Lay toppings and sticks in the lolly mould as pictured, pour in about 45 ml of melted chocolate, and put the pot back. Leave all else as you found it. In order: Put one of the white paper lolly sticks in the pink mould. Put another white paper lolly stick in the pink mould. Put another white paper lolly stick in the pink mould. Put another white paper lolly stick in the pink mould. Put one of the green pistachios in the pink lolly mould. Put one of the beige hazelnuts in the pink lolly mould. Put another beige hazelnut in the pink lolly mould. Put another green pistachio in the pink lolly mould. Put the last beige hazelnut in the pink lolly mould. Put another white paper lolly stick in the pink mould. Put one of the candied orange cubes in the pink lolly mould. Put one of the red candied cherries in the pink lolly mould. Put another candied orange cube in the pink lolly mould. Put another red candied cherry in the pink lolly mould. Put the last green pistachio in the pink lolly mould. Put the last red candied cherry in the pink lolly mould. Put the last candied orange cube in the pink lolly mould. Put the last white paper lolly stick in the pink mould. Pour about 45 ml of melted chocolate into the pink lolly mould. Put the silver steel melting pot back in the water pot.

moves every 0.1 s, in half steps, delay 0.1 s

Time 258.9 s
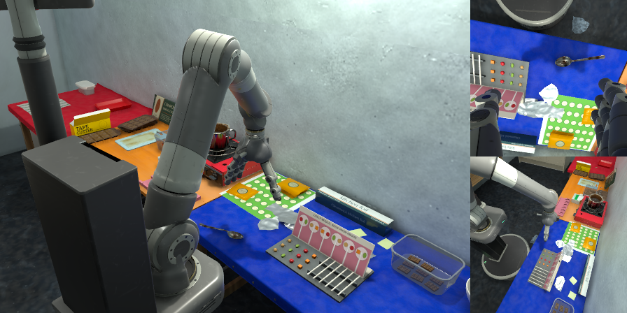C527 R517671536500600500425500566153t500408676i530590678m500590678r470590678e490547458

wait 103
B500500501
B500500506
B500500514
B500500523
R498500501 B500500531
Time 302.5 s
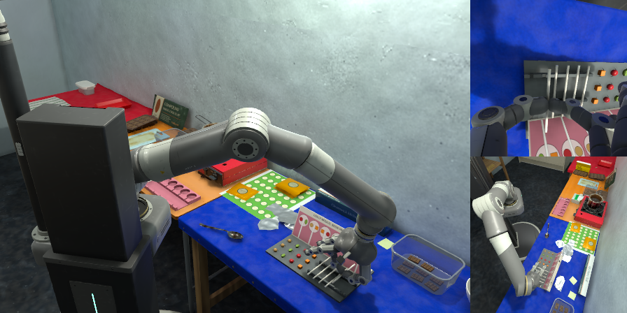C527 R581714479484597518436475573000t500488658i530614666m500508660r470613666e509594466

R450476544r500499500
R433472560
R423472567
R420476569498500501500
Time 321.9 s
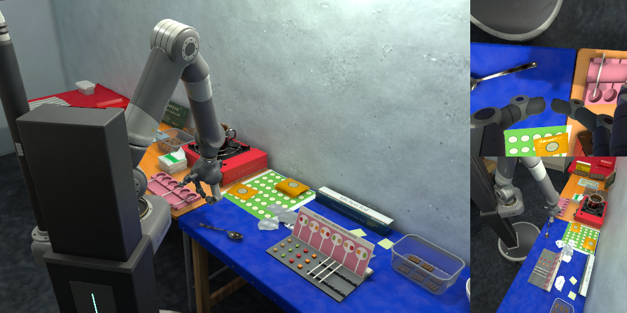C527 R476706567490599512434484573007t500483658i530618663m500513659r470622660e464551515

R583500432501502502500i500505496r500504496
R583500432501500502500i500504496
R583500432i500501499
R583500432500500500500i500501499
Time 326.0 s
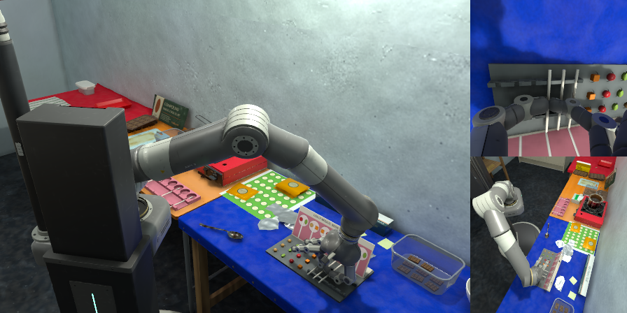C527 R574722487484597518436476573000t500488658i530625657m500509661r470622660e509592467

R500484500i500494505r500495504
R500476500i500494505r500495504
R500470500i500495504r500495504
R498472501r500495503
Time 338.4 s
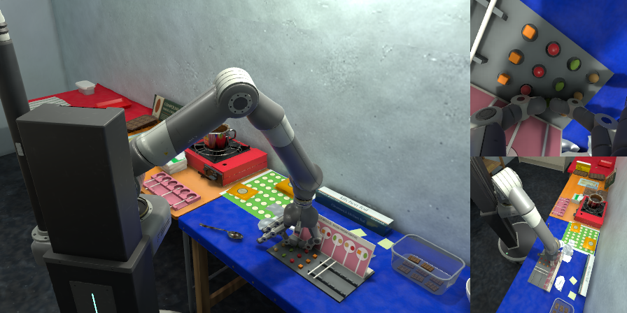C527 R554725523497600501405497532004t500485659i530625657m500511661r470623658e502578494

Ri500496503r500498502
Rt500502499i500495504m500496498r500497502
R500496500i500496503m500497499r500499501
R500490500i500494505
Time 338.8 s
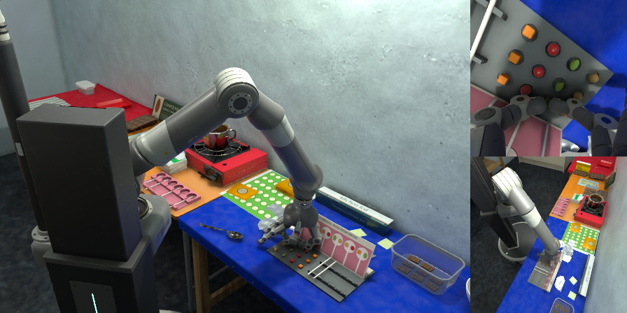C527 R554725523497600501405497532004t500484658i530620661m500510660r470619662e502578494

R500480500
R500472500
R500470500
R497474499
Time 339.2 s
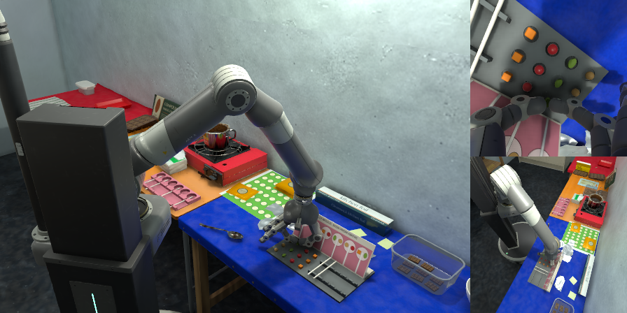C527 R554721523497600502405497532003t500484658i530615665m500510660r470618663e500575493

R498484501
R501492502
hold
hold
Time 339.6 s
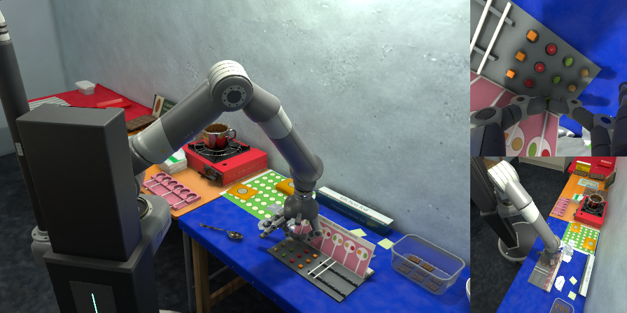C527 R554717523497600502405497532003t500484658i530615665m500510660r470619662e498573493

hold
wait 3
R487492510
R472482524500502500500
R455470541
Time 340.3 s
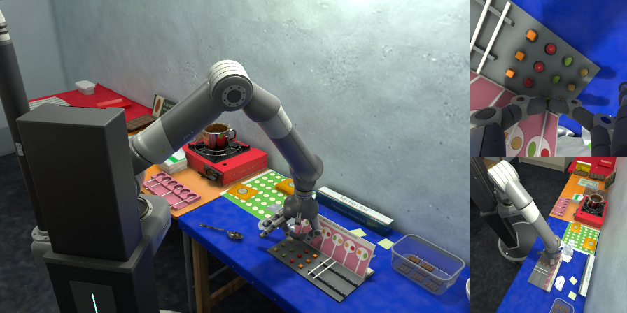C527 R553716524497600502405496532003t500484658i530615665m500510660r470619662e498572493

R441464552498504501500
R430466562
R425472566500502500500
R423480567501504502500
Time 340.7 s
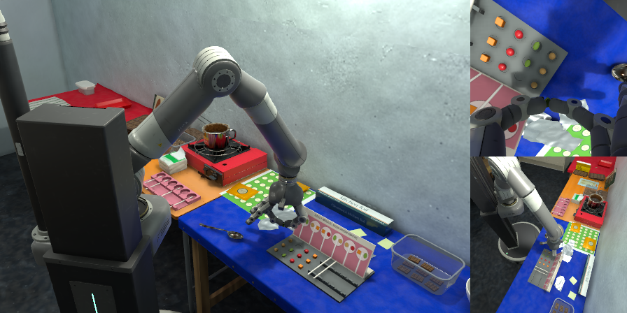C527 R541709535497600501406497534003t500484658i530615665m500510660r470619662e490564499

R421486568501506502500
R422492570501506502500
R422496570501506502500
R422498570501506502500
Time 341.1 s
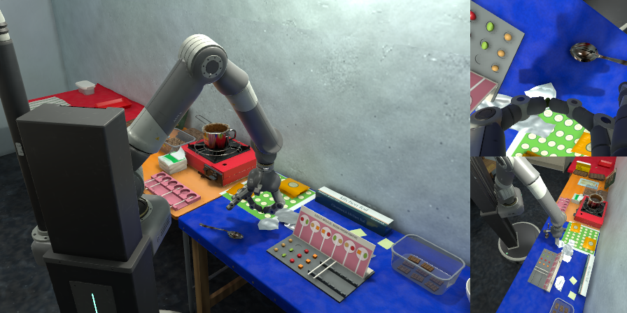C527 R523706551497600502408497538003t500484658i530615665m500510660r470619662e481559507

R422500570501506502500
R420500569501506502500
R422500570501504502500
R422500570501504502500
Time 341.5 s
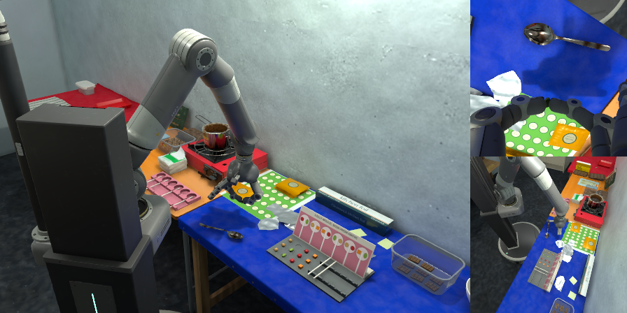C527 R506706566496600502410496543003t500484658i530615665m500510660r470619662e474557516

R421500568501506502500
R421500568501506502500
R422500570501504502500
R422500570500504500500
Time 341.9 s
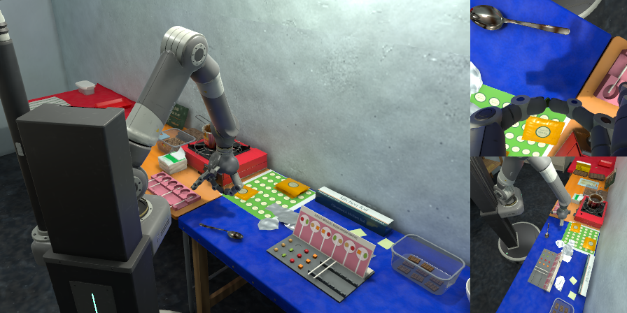C527 R488706582496600502412495546003t500484658i530615665m500510660r470619662e468557526

R422500570500506500500
R421500568501506502500
R422500570503504501500
R422498570503504501500
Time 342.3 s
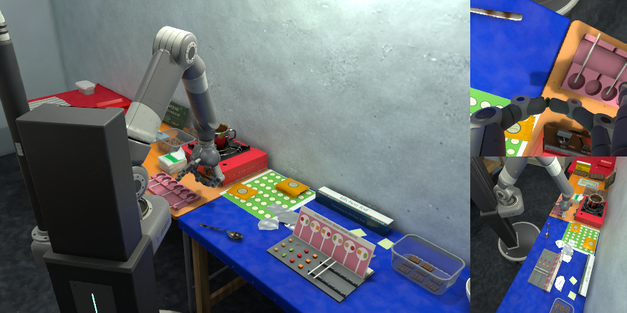C527 R471706597495600502414495550003t500484658i530615665m500510660r470619662e461559536

R420500571501506502500
R422500570501506502500
R422502570501506502500
R421506568503506501500
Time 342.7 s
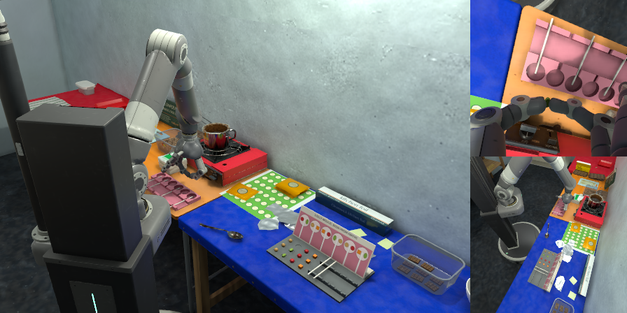C527 R453706613495600503416494554003t500484658i530615665m500510660r470619662e453563545

R423512567503506501500
R424518569
R425524566500502500500
R430530562500504500500
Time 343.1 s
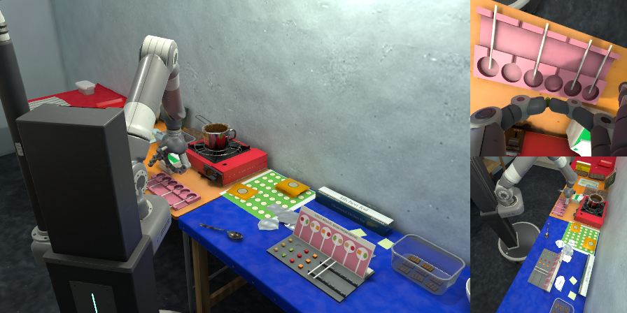C527 R436708628495600504418494557003t500484658i530615665m500510660r470619662e444569556

R436532557503504501500
R452526543
R469518528
R486508513
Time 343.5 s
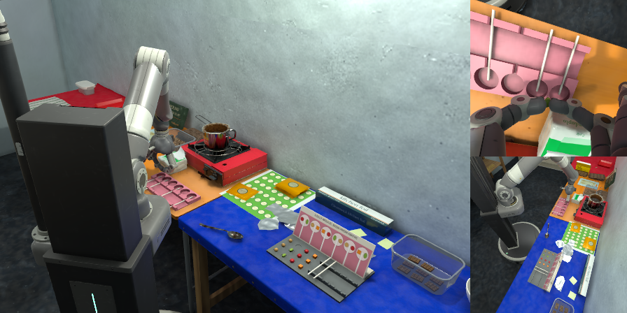C527 R422715640495600503420494559003t500484658i530615665m500510660r470619662e437579566

hold
hold
hold
hold
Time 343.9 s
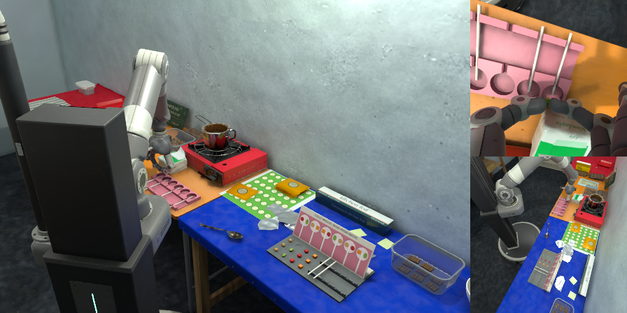C527 R420716642495600504420493559003t500484658i530615665m500510660r470619662e436580567

R500514500
R500526500
R501528502
R503520501
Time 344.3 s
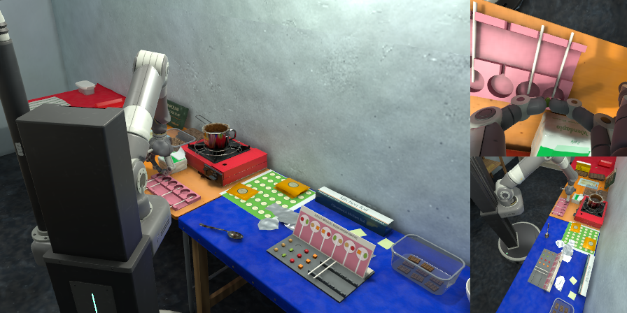C527 R420719642494600504420493559003t500484658i530615665m500510660r470619662e436582568

R502512499
Rr500499500
Rt500501500m500499500r500499500
Rt500499500m500501500r500501500
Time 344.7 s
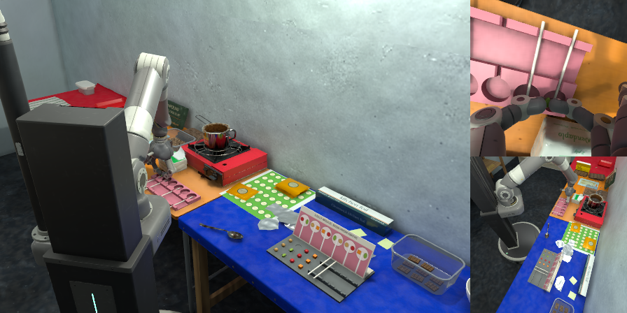C527 R420722642494600504420493559003t500484658i530615665m500510660r470618663e436584569

Rt500497500m500502500r500499501
Rt500496500m500504500r500498502
Rt500493500i500504497m500509500r500502499
Rt500496500i500507495r500506495
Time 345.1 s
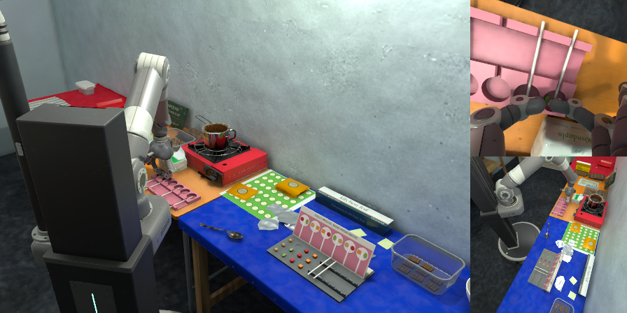C527 R420722642494600504420493559007t500482658i530615665m500512660r470617663e436584569

Ri500507494r500506494
Ri500506495r500504496
Ri500505496r500505496
Rr500503497
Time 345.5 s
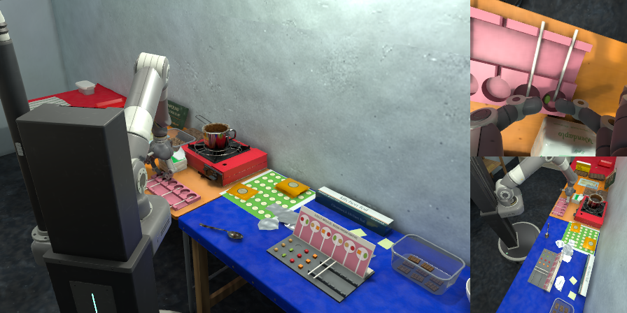C527 R420722642494600504420493559018t500478658i530620661m500520660r470619662e436584569

Rr500505496
hold
hold
R503482496
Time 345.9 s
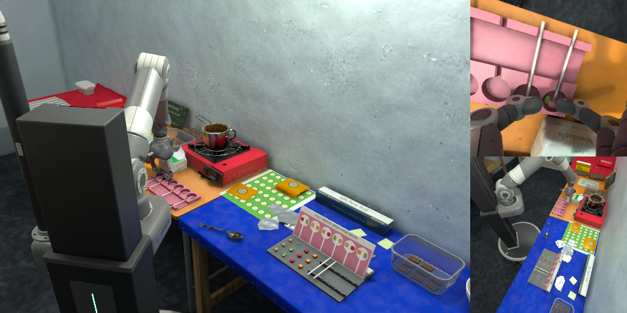C527 R420722642494600504420493559019t500478658i530624657m500520660r470624658e436584569

R509464491t500498500m500501500
R528454471500498500500
R550456450500494500500
R565456436498494501500
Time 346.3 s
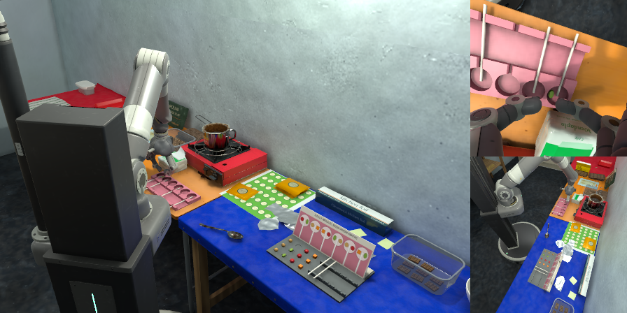C527 R422717641494600505419493559020t500477658i530624657m500520661r470625657e438578565

R571460431497494499500
R574472428497492499500
R577482424498490501500
R579490423498488501500
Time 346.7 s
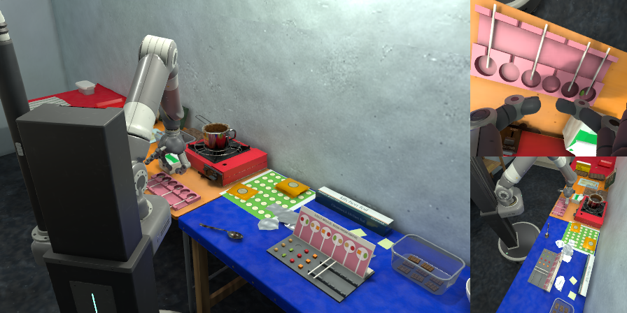C527 R439707624495600504416493554022t500476658i530624657m500521661r470625657e446567553

R578496421497486499500
R576498422499486498500
R579500423499486498500
R579500423497488499500
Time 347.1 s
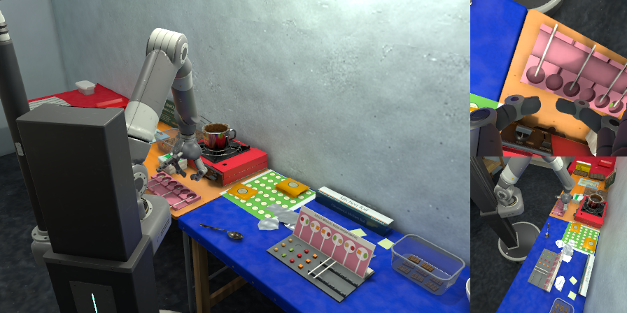C527 R456705607495600504411494545022t500476658i530624657m500521661r470625657e455560541

R577500424497488499500
R577500424499488498500
R579500423499488498500
R579500423497488499500
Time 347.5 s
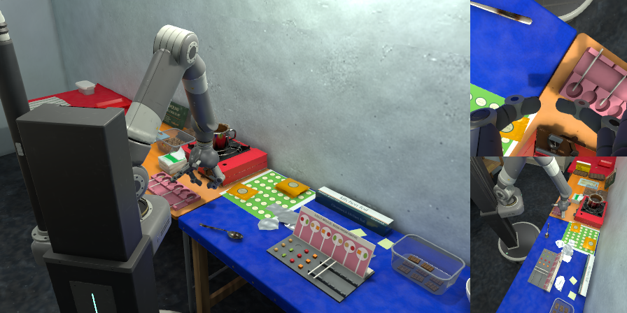C527 R473705590495600503407494535022t500476658i530624657m500521661r470625657e463557530

R580500425497488499500
R577500424499488498500
R579500423499488498500
R579500423500488500500
